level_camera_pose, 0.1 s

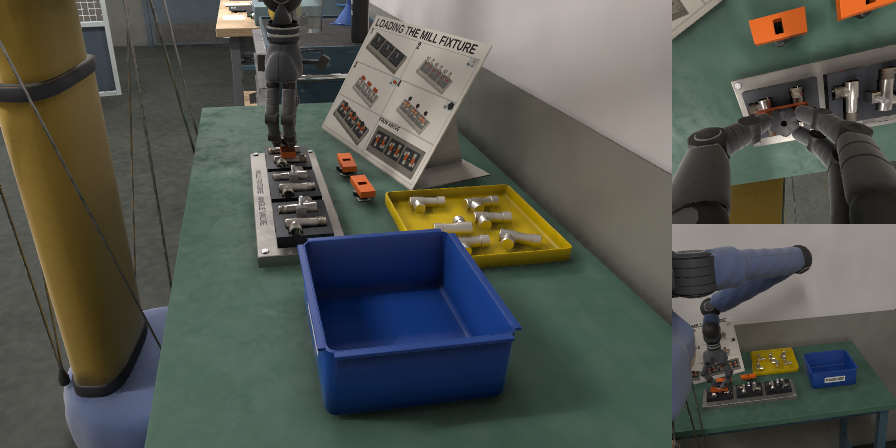R -98 366 1061, -1 100 0, -11 0 -99, 28, tips 0 -28 176, 15 23 178, -15 22 178. Base. Camera 456, 0 47 88, 100 0 0
R476592515499600500489500401028t500500500i500500500m500500500 B500500500

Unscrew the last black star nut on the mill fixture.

R476591515500600500530500405013t500521492i500483493m500484494
